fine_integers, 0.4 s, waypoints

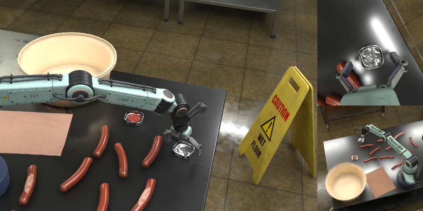R 285 -512 17, 25 -9 -96, -33 -94 0, 92. Camera -684 -618 906, 78 15 -60, 23 -97 5
28485,-51222,1741,30244,-5146,4087,9200

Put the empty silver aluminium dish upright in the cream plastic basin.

28451,-51238,1745,30236,-5152,4091,5597
